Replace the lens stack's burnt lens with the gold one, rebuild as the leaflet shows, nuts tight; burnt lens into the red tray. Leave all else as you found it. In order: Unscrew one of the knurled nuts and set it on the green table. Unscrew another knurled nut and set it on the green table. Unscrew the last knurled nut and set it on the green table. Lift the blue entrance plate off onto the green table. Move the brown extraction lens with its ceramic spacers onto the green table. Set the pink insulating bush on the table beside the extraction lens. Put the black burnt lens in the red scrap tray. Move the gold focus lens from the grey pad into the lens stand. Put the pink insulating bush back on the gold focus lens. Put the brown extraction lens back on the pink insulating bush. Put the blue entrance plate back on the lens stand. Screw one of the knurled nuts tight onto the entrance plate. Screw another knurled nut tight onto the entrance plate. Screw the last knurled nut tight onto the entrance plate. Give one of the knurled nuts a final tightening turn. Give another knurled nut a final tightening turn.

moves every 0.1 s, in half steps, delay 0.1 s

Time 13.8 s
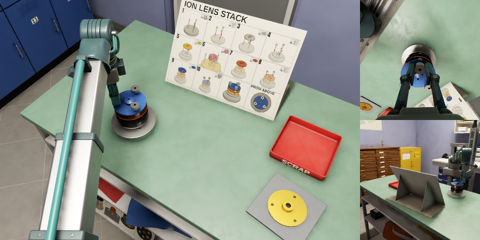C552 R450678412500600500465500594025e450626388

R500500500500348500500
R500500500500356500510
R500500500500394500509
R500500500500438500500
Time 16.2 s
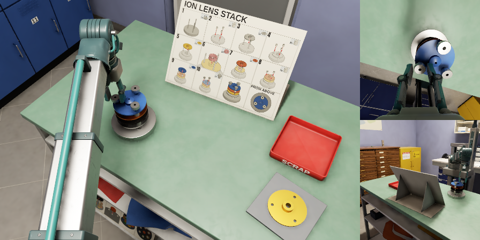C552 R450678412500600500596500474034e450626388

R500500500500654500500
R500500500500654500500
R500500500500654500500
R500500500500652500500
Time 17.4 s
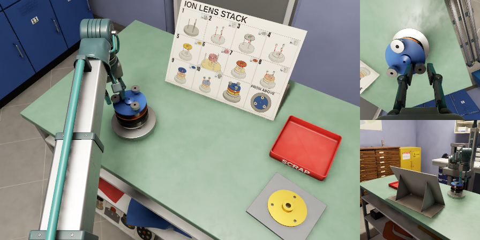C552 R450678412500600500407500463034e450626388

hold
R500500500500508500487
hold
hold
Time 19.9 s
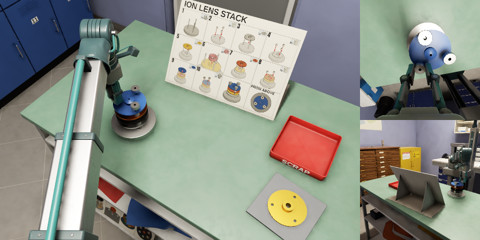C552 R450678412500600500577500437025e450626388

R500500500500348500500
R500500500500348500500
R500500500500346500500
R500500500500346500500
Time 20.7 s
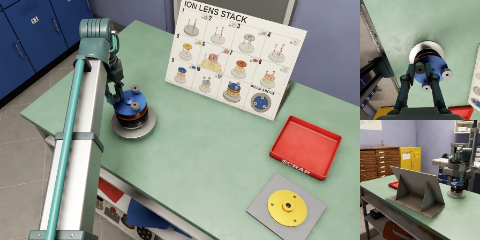C552 R450678412500600500555500584025e450626388

R500500500500348500500
R500500500500346500500
R500500500500346500500
R500500500500346500500
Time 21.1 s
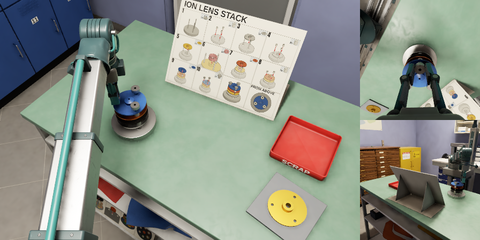C552 R450678412500600500475500597025e450626388

R500500500500348500500
R500500500500356500510
R500500500500394500509
R500500500500438500500
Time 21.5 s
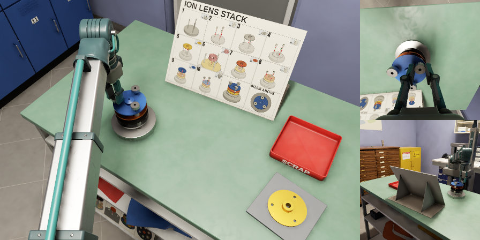C552 R450678412500600500412500547025e450626388

hold
hold
hold
R500500500500508500500
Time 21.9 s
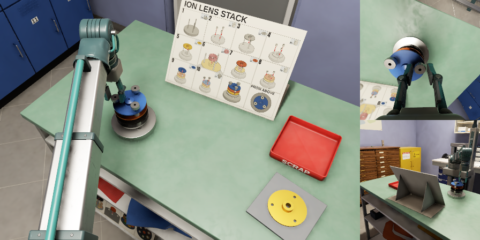C552 R450678412500600500402500521034e450626388

R500500500500548500500
R500500500500592500500
R500500500500628500500
R500500500500644500500
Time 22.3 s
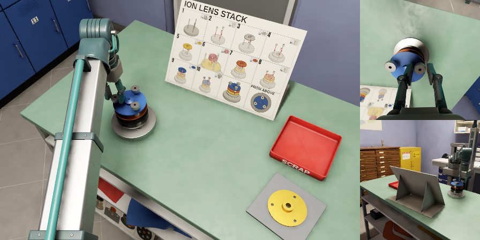C552 R450678412500600500408500540034e450626388

R500500500500650500500
R500500500500652500500
R500500500500652500500
R500500500500652500500
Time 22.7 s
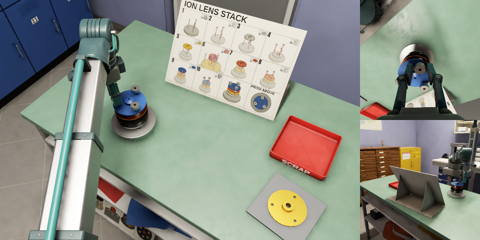C552 R450678412500600500465500594034e450626388

R500500500500652500500
R500500500500652500500
R500500500500654500500
R500500500500654500500
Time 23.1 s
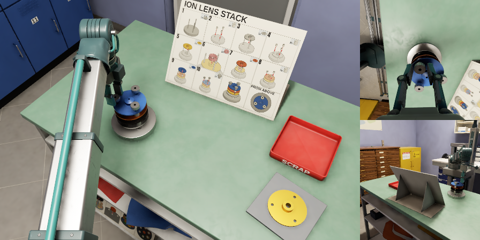C552 R450678412500600500546500589034e450626388

R500500500500654500500
R500500500500652500500
R500500500500652500500
R500500500500652500500
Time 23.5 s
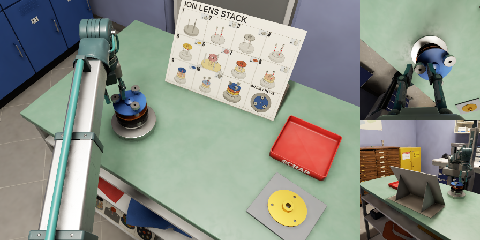C552 R450678412500600500597500525034e450626388

R500500500500652500500
R500500500500652500500
R500500500500652500500
R500500500500654500500
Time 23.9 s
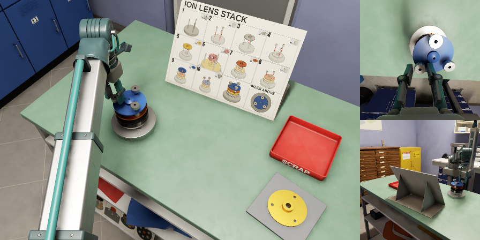C552 R450678412500600500584500445034e450626388

R500500500500654500500
R500500500500654500500
R500500500500652500500
R500500500500652500500
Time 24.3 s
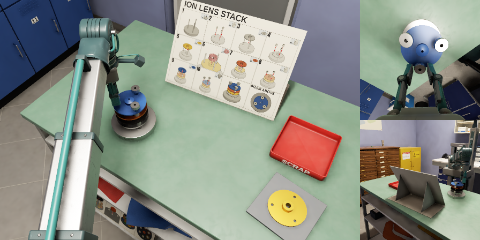C552 R450678412500600500515500401034e450626388

R500500500500652500500
R500500500500652500500
R500500500501652499500
R500500500501644499500
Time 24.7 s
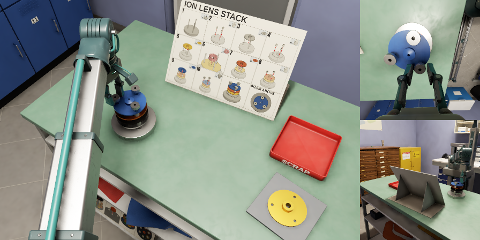C552 R450678412500600500437500423034e450626388

R500500500500606500500
R500500500500562500500
hold
R500500500500508500487
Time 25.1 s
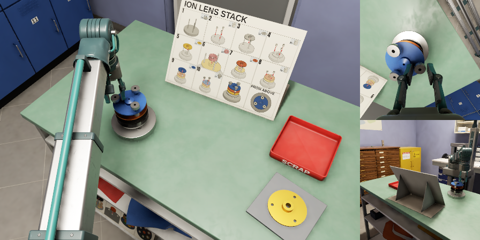C552 R450677412500600500403500476034e450626388

hold
hold
hold
hold
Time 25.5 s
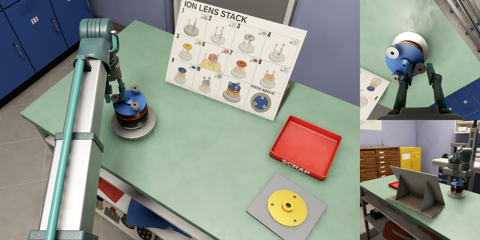C552 R450678412500600500402500480028e450626388

hold
hold
R500500500500500500495
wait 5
R500500500500454500500
R500500500500406500500
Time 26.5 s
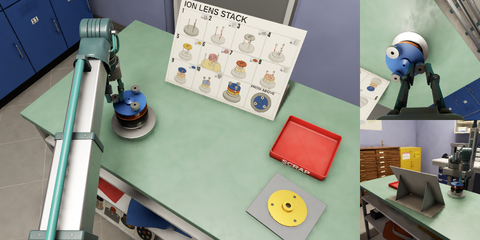C552 R450677412500600500402500480025e450626388

R500500500500368500500
R500500500500354500500
R500500500500350500500
R500500500500348500500
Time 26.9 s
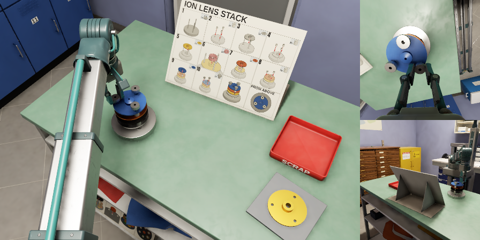C552 R450677412500600500429500429025e450626388

R500500500500348500500
R500500500500348500500
R500500500500348500500
R500500500500346500500
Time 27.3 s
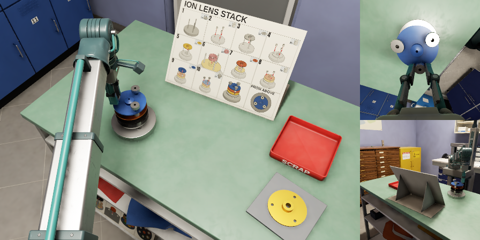C552 R450677412500600500505500400025e450626388

R500500500500346500500
R500500500500346500500
R500500500500348500500
R500500500500348500500
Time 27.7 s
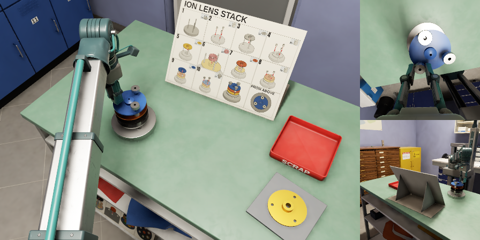C552 R450677412500600500577500437025e450626388

R500500500500348500500
R500500500500348500500
R500500500500346500500
R500500500500346500500
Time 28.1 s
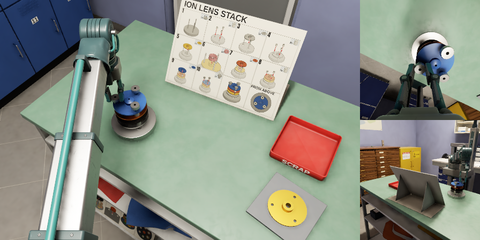C552 R450677412500600500599500515025e450626388

R500500500500346500500
R500500500500348500500
R500500500500348500500
R500500500500348500500
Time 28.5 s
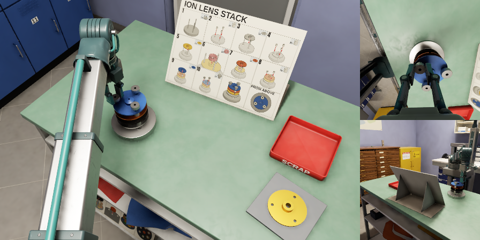C552 R450677412500600500555500584025e450626388

R500500500500346500500
R500500500500346500500
R500500500500348500500
R500500500500348500500
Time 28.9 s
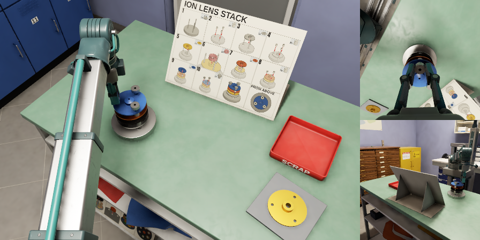C552 R450677412500600500475500597025e450626388

R500500500500348500500
R500500500500354500510
R500500500500394500508
R500500500500438500500
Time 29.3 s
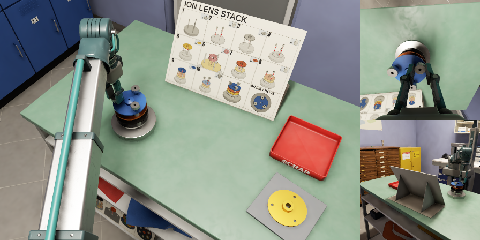C552 R450677412500600500412500547025e450626388

hold
hold
hold
R500500500500508500500
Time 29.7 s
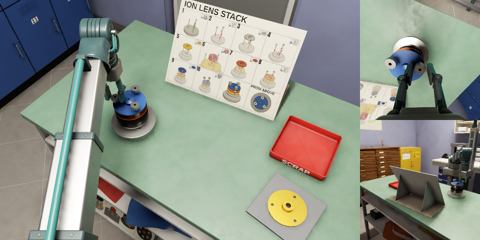C552 R450677412500600500402500521034e450626388

R500500500500548500500
R500500500500592500500
R500500500500628500500
R500500500500644500500
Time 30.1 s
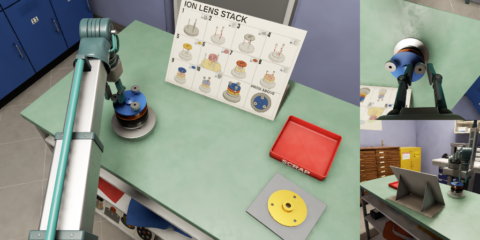C552 R450677412500600500408500540034e450626388

R500500500500650500500
R500500500500652500500
R500500500500652500500
R500500500500652500500
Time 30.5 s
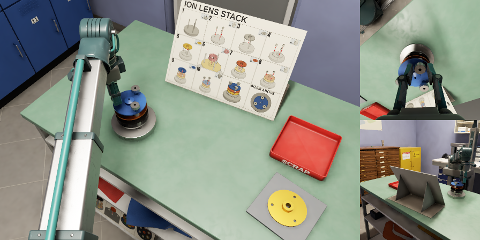C552 R450677412500600500465500594034e450626388

R500500500500652500500
R500500500500652500500
R500500500500654500500
R500500500500654500500
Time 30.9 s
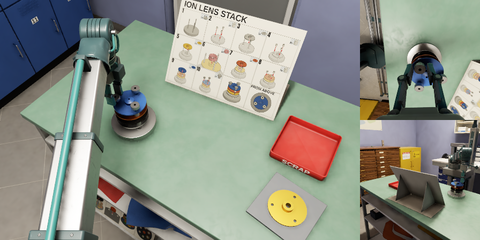C552 R450677412500600500546500589034e450626388

R500500500500652500500
R500500500500652500500
R500500500500652500500
R500500500500652500500
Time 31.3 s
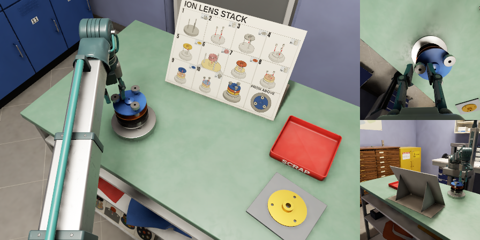C552 R450677412500600500597500525034e450626387

R500500500500654500500
R500500500500654500500
R500500500500654500500
R500500500500652500500
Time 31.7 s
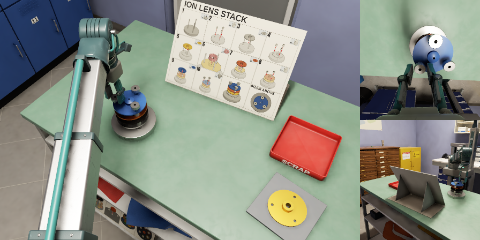C552 R450677412500600500583500445034e449626388

R500500500500652500500
R500500500501652501500
R500500500501652501500
R500500500500652500500
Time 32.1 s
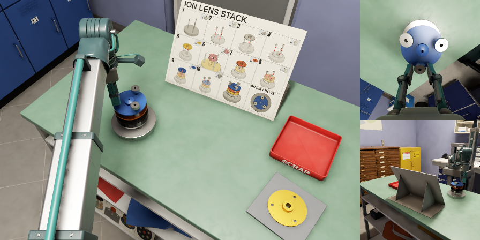C552 R450677412500600500515500401034e450626388

R500500500500652500500
R500500500500652500500
R500500500500654500500
R500500500500646500500
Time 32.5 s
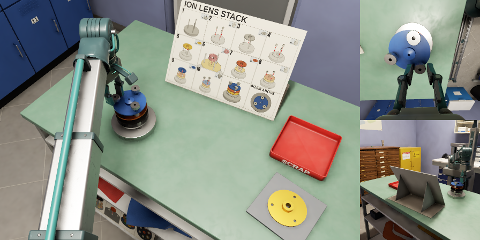C552 R450677412500600500437500422034e450626388

R500500500500606500500
R500500500500560500500
hold
R500500500500508500467
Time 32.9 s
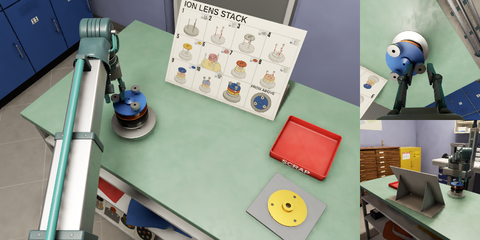C552 R450677412500600500403500476034e450626388

hold
hold
hold
hold
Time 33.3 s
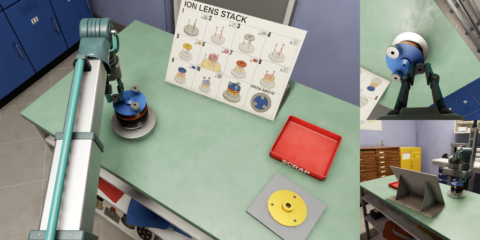C552 R450677412500600500402500480024e450626388

hold
hold
hold
R500500500500456500500
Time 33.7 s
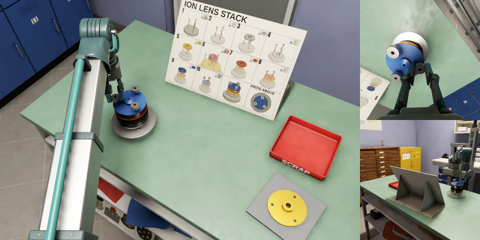C552 R450677412500600500402500480024e450626388

R500500500500410500500
R500500500500372500500
R500500500500358500500
R500500500500354500500
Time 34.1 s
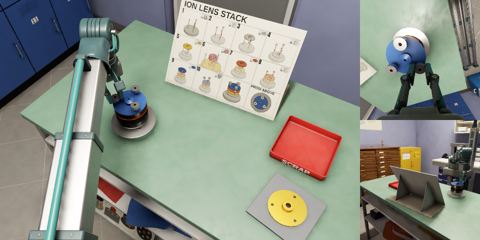C552 R450677412500600500421500438024e450626388

R500500500500354500500
R500500500500354500500
R500500500500352500500
R500500500500352500500
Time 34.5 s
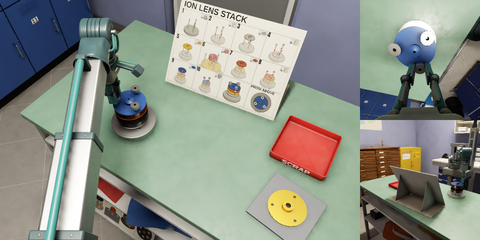C552 R450677412500600500490500401024e450626388

R500500500500352500500
R500500500500352500500
R500500500500352500500
R500500500500352500500
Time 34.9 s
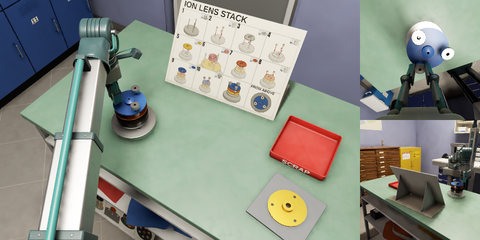C552 R450677412500600500565500424024e450626388

R500500500500354500500
R500500500500354500500
R500500500500352500500
R500500500500352500500
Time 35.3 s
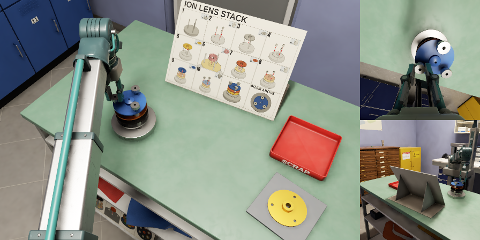C552 R450677412500600500600500494024e450626388

R500500500500352500500
R500500500500352500500
R500500500500352500500
R500500500500352500500
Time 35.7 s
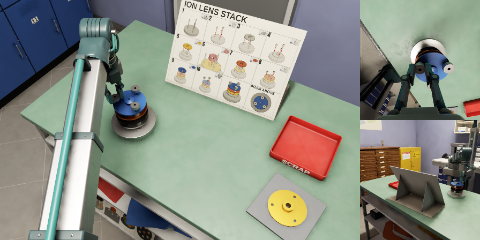C552 R450677412500600500573500568024e450626388

R500500500500352500500
R500500500500354500500
R500500500500354500500
R500500500500354500500
